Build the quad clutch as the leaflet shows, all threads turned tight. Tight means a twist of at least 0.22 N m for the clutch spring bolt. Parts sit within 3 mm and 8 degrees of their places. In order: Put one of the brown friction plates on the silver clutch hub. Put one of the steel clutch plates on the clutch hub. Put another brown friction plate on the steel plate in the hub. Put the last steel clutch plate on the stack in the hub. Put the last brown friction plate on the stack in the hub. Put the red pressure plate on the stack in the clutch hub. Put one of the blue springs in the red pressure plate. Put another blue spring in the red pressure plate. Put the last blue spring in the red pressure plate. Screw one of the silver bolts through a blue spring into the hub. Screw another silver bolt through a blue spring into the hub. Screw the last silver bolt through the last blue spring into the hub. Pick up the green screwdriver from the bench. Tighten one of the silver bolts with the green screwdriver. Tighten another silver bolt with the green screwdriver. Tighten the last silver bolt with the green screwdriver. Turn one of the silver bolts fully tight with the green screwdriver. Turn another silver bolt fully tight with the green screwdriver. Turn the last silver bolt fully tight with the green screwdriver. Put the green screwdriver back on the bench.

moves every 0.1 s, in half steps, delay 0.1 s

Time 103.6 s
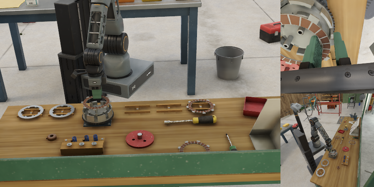C529 R441713622499600500500500600025e455597674

hold
R500512500501498499500
R500524500
R500526500
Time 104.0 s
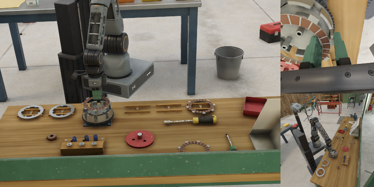C529 R441714622500600501499499600025e455597673

R500520500
R500516500
R501516499
R501514499
